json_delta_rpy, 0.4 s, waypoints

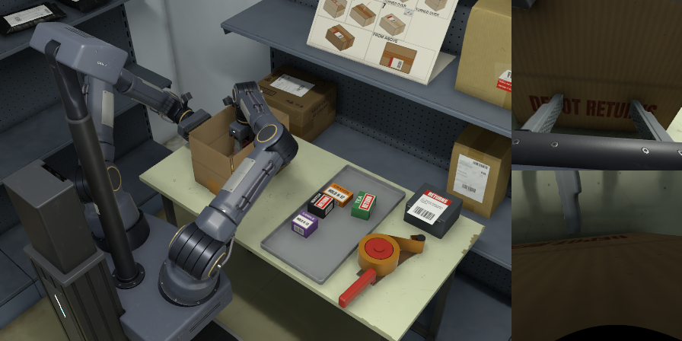R 550 93 42, 0 10 -99, 100 -1 0, 54. L 487 165 77, 1 -97 -24, -100 -1 0, 90. Base. Camera -490 -941 1218, 54 52 -66, 66 -75 -5

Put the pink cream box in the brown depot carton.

{"right": {"position": {"x": -0.3, "y": 0.0, "z": -2.4}, "rotation": {"roll": -0.1, "pitch": 0.0, "yaw": 0.0}, "grip": 0.63}, "left": {"position": {"x": -0.2, "y": 0.0, "z": 0.5}, "rotation": {"roll": 0.1, "pitch": 0.0, "yaw": 0.0}}, "base": {"forward": -0.1, "left": 0.1, "turn_left": 0.0}}
